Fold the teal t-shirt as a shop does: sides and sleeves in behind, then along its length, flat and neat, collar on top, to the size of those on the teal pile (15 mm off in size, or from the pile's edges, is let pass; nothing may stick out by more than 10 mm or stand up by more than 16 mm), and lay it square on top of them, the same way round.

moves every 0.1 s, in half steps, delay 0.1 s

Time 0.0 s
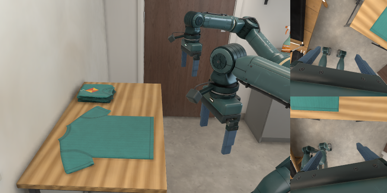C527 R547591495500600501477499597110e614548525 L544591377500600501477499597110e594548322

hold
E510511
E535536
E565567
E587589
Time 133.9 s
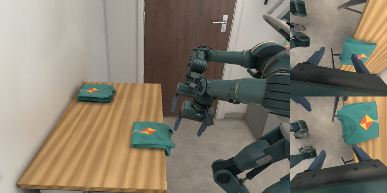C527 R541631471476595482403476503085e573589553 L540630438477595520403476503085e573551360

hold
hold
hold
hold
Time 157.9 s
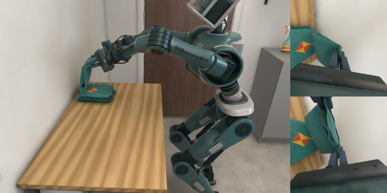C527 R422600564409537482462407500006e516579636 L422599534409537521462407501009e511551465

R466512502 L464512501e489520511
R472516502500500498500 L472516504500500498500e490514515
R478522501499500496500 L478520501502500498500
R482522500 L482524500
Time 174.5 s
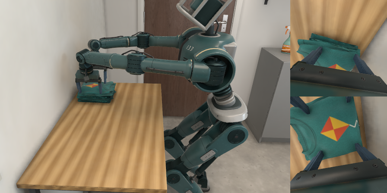C527 R426638565499598481400500503098e495584607 L425636533501598519400500503100e489578484

hold
hold
hold
R500494500 L498496498
R500484502500500500503 L498488498
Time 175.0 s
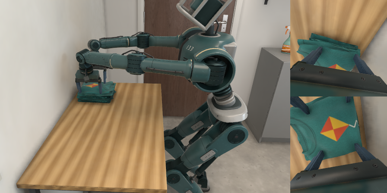C527 R426637565499598481400500503098e495584607 L425636533501598519400500503100e490578484

R500474502 L500480498
R502468502498500500497 L502472498
R502466500500500500500 L504466498498502502500
R502466500 L505464495499502506500
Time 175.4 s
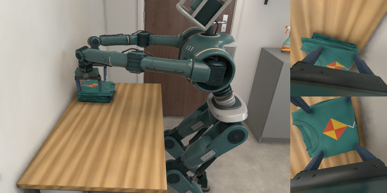C527 R427632565499598481400500503098e495582608 L425631532500598519400500503100e489575483

R502468496504500502500 L512460486499500512500
R503470492508500503500 L521458477502500516500
R504472483508500503500 L535456470502500518500
R506476479508500501500 L544458464502500518500
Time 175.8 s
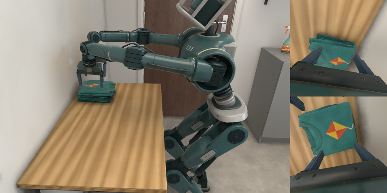C527 R427625564497599485400498503098e495578607 L430622528489598519401488504100e490565466

R506480479506500501503 L546462464502500516500
R504484481506500501500 L543468469499500512500
R503490490 L528480480
L511492495500502502500
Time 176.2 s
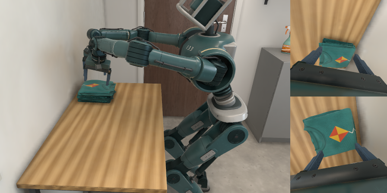C527 R428622560497599489400497504101e494576604 L438615522480596519402479503100e494557452

hold
hold
L500500500500500498500
hold
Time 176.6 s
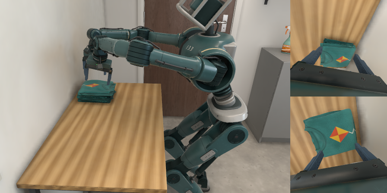C527 R428622560497599489400497504101e494576604 L438615522480596520402479504100e494557451

hold
hold
hold
R515494506500500502500 L511496491
R530486513498498504500 L522492481500500502500
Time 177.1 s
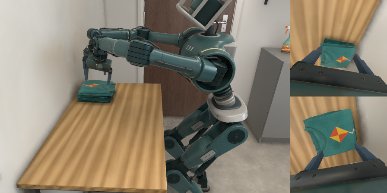C527 R429621560496599489400497504101e495576606 L439615521481596520402480504100e494557451

R542480517499498506500e526490563 L533486472
R549478520497500508503e531488569 L538486467500500502503e521480457
R555478522497500508500 L542484463
R559474525497500508504 L544484462
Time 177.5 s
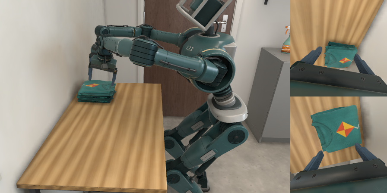C527 R439617564490599487401490503104e501574620 L446612515479596520403478504103e498553441

R566474526497500508500 L548484460500498502500
R566472526497500508500 L548482460500498502503
R566472526497498508500 L551480458
R564472527497498508503 L549480458500500500500
